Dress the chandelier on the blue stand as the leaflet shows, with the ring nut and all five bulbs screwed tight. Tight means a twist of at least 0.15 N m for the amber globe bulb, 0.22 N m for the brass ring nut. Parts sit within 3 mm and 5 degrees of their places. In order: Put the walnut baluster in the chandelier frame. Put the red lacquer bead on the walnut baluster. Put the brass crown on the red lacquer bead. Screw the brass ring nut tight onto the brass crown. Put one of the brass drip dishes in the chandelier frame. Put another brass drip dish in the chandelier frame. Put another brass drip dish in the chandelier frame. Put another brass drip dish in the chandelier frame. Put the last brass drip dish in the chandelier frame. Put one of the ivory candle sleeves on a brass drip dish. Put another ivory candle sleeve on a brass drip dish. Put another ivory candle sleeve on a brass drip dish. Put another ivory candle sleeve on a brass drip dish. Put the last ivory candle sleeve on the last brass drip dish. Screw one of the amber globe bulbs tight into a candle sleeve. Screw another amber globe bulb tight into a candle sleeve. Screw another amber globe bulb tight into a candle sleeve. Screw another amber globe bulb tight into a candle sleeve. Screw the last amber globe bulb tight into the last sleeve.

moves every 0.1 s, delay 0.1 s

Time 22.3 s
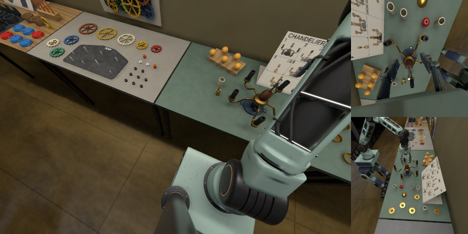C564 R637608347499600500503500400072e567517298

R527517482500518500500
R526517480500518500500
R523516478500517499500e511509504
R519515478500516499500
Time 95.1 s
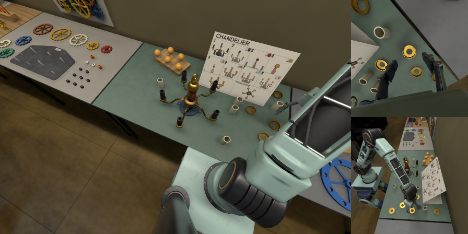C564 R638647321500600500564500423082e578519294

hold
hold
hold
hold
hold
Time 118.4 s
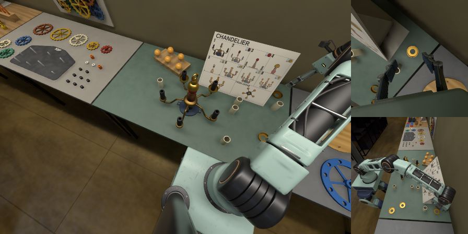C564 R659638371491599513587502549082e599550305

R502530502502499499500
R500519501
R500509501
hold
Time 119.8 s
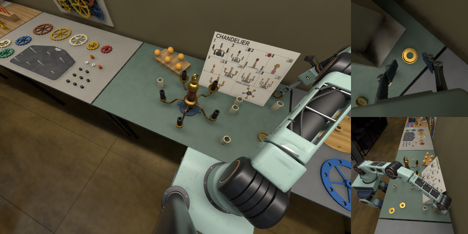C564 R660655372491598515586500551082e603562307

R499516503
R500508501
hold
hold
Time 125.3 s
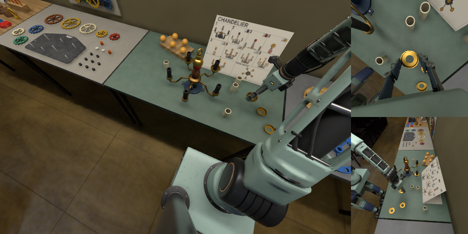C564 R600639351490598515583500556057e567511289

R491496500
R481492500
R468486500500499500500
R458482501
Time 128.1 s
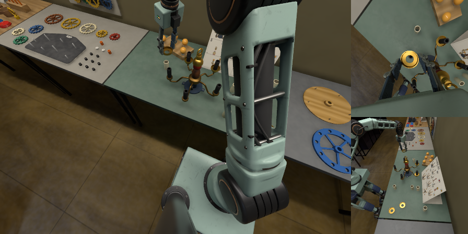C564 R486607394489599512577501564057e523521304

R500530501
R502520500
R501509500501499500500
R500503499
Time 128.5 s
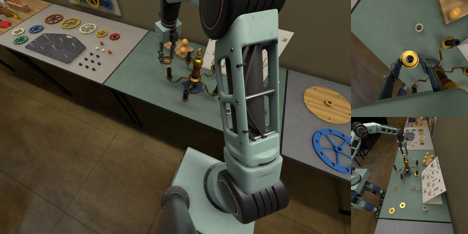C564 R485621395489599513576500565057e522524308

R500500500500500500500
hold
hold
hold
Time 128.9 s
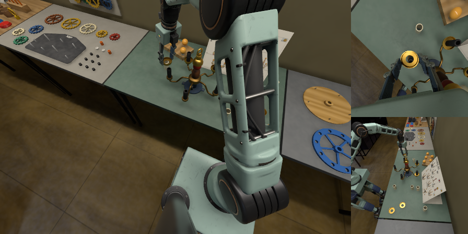C564 R485621395489599513576500565057e522524308

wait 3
R503505495
R506511491
R507513490
R505513491
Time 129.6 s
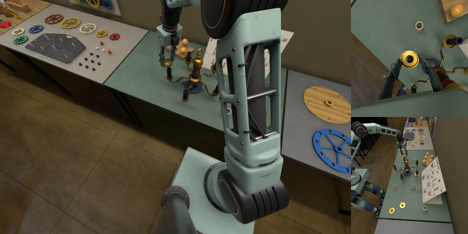C564 R486624393489598513576500565057e522523307

R503512495
R501511498
R500511500
R500513500
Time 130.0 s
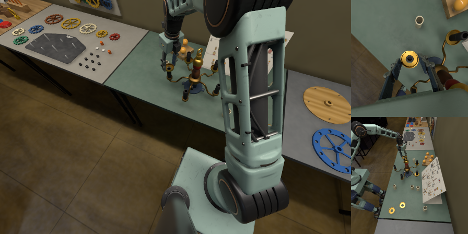C564 R487629391489598513576500565057e523523307

R500519500
R500525500
R500525500
R500521500
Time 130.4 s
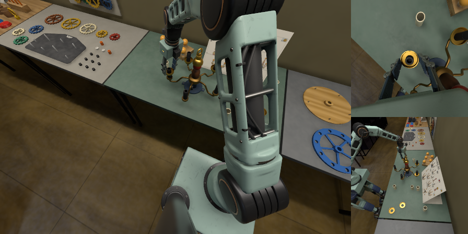C564 R487636391489599513576500565057e522526310

R500515500
R501510500
R500504500
R500502500
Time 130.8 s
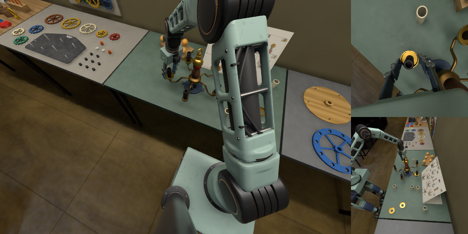C564 R487644391489599513576500565057e522529312

hold
hold
R500502500500500500521
hold
hold
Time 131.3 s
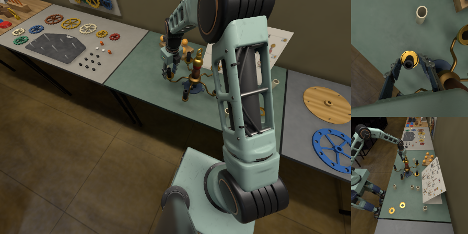C564 R487645391488598513576500565058e522529312

hold
hold
hold
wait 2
R500491500500502500500
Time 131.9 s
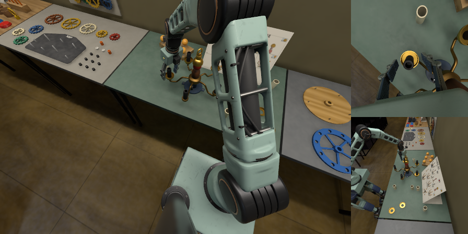C564 R487645391489598513576500565078e522529312

R500479500500504500500
R500464500499506499500
R500455500499508499500
R500448500499510499500
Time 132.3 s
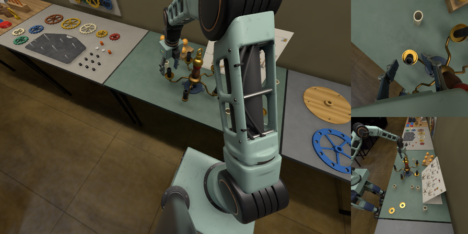C564 R487634391490599513580500560078e521526309

R501446499498510499500
R503446498498510499500e497488485
R506446497499510499500e498487485
R511448493499510500500
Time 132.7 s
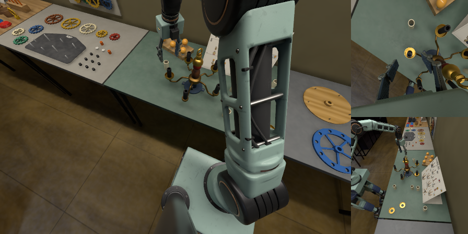C564 R489610390493599513588500547078e521519302

R519453489498510500504
R531463483498510499500
R539473477498510499500
R544487474498510500500
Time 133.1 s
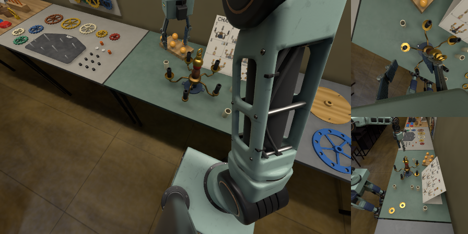C564 R499591385496599512594500533082e525512293

R543499475498510500500
R537506478498508499500
R529507482499507499500
R520507488499505499500
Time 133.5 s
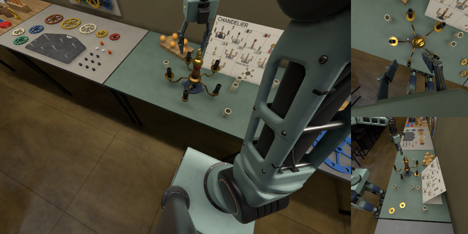C564 R516591375497599511598500520082e532505283

R517506491499504500500
R521509489499505500500
R530512483499506500500
R539515479499508499500
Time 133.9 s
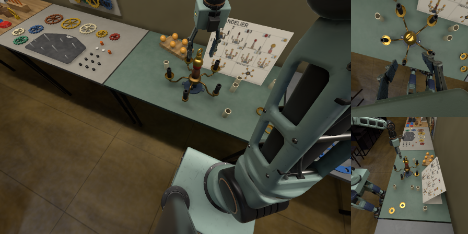C564 R526595370498599510599501512082e535502279

R544516478498510500500
R546517478498510500500
R548518479499510500500
R548518480498510500500
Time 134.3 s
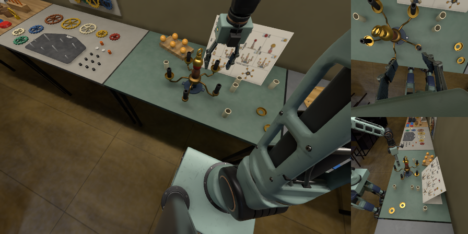C564 R545602361499600509600501498082e539500274

R549518482498511499500
R549518484498511499500
R549518484499510500500
R550518486499510500500
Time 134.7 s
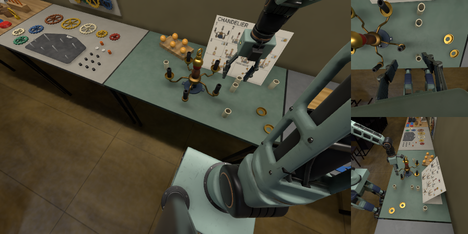C564 R567610354501600506598501482082e544500274

R550518487498510500500e509506515
R551518488499510500500e510508518
R551517489499510500500
R551517490499510499500
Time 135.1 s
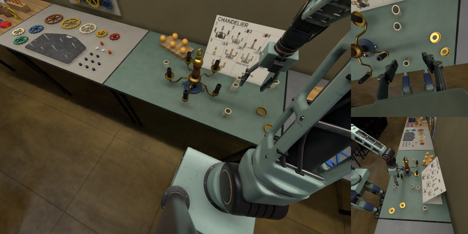C564 R589618348500600504595501467082e548503280

R552518490499511499500
R549520491499511500500
R547523491499510500500
R541531492499510500500
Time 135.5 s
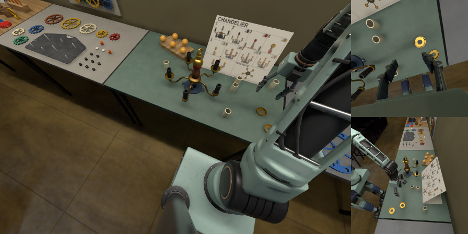C564 R612626345500600502588501452082e557509290

R533539493499510500500
R522542496499509500500
R512539498500508500500
R504528500500506499500
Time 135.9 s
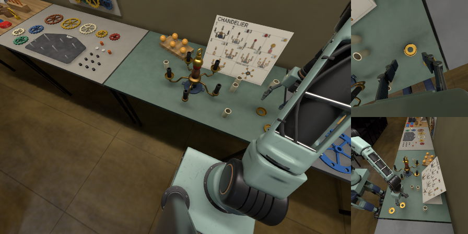C564 R624643343499600500580501440082e568519299

R500518500500503499500
R499509500
hold
hold
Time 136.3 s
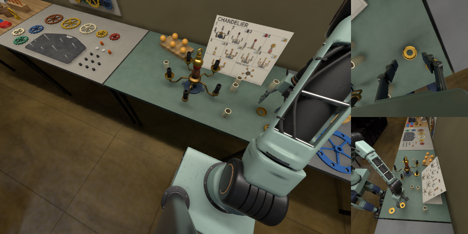C564 R625650343500600500578500437082e571523303

hold
hold
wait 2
R501509501
R502518501
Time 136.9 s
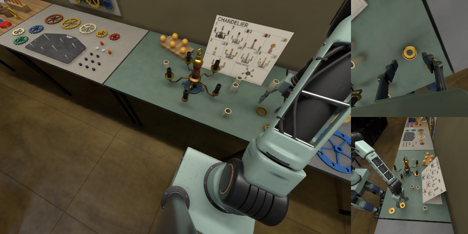C564 R625650343500600500578500437082e571523303

R502526501
R501529501
R501525501
R501517500500501499500
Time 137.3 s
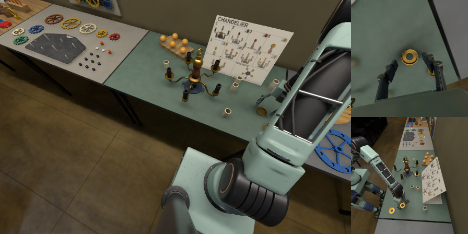C564 R626660343500600500578500437082e575529307

R500508500
R499502500500500500500
hold
R500500500500500500470
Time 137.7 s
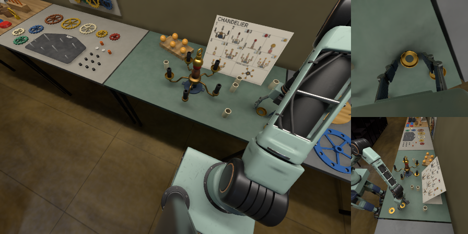C564 R626665343500600500577500437082e576531309

hold
hold
hold
hold
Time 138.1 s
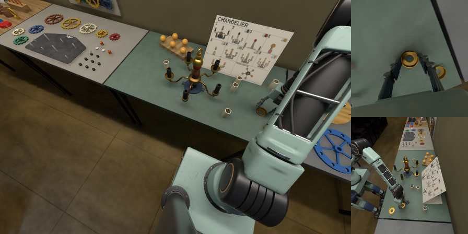C564 R626665343500600500577500437057e576531309

hold
R500500500500500500493
R500500500500500500504
hold
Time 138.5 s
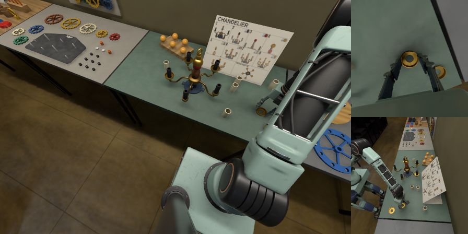C564 R626665343500600500577500437057e576531309

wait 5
R500500501
hold
hold
hold
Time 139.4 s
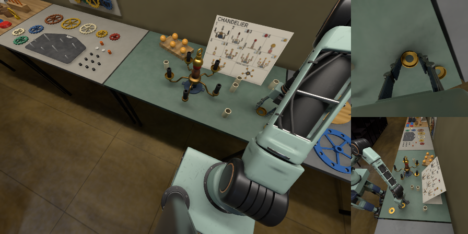C564 R626665343500600500577500437057e576531309

R500490500500498500500
R499479501500495500500
R492466503500492500500
R484459507500489500500
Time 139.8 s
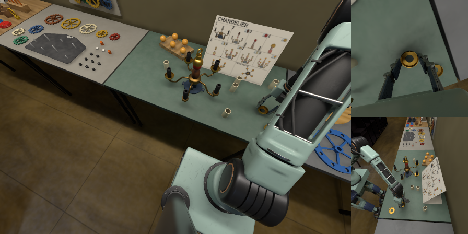C564 R625659344500600500580500441057e574529307

R471461512500488500500e473477489
R461468516499488501500
R456474519499487500500
R454476520500487500500
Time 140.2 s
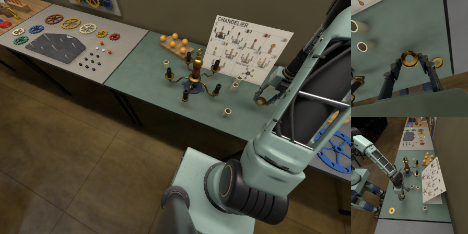C564 R612643349500600500590500456057e564519301

R452477521500487501500
R453478520499487501500
R453478521500487500500
R453478520500488500500
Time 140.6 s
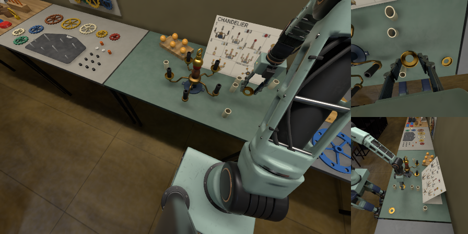C564 R593634356500600500596500472057e553513297

R453477519500488501500
R454478520500487501500
R455479519500487501500
R458481518500489500500
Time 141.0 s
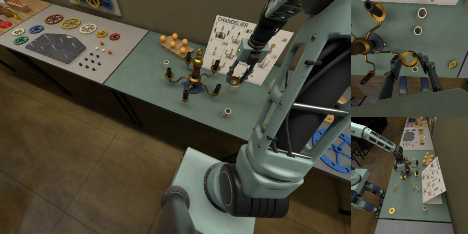C564 R570623365500600500600500494057e546510293

R465488515500491500500
R474497511500492501500
R486507506500494501500
R495512503500496501500
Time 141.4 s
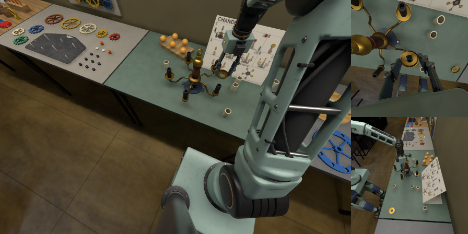C564 R557619370500600500600500506057e541510293

R498509501
R500503500
hold
hold
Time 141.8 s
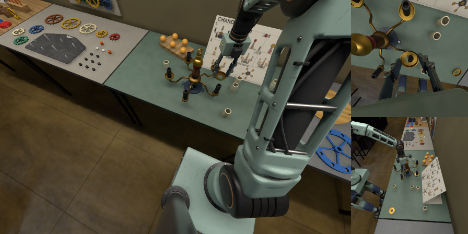C564 R555622371500600500600500510057e541511295

hold
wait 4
R500505493
R500509486e496497494
R500511483
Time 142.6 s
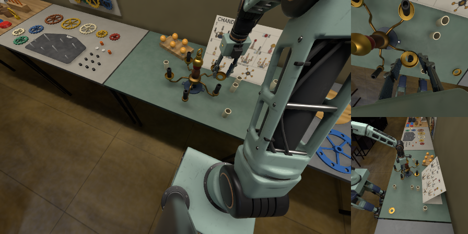C564 R555623371500600500600500510057e541511295

R499512483
R500512489
R500511495
R500511499
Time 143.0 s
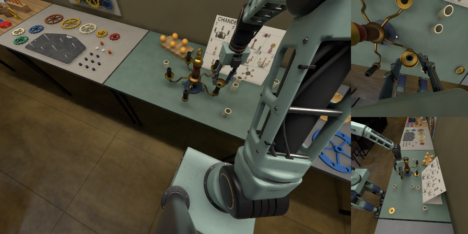C564 R556627364500600500600500510057e540509292

R500513500
R500519500
R500525500
R500525500
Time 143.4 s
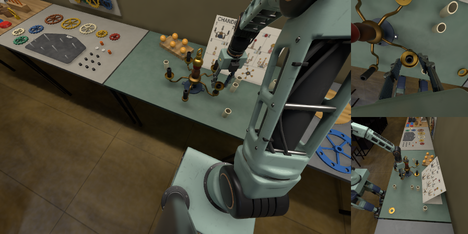C564 R556634364500600500600501510057e540511296

R500522500
R500517500
R500511500
R500504500
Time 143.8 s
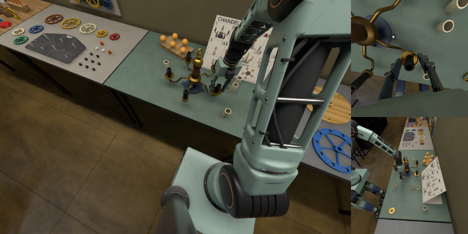C564 R556644364500600500600501510057e541515301

hold
hold
R500502500500500500521
hold
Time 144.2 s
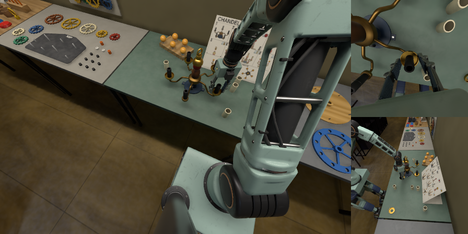C564 R556645364500600500600500510057e541515301

hold
hold
hold
hold
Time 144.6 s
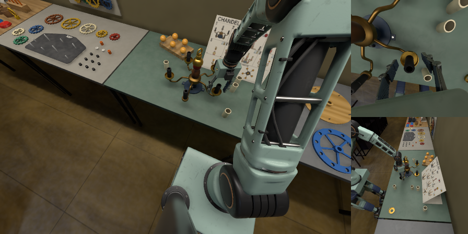C564 R556646364500600500600500510078e541515301

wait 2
R500491500500502500500
R500479500500505500500
R502465499500508500500
R505456498500510500504
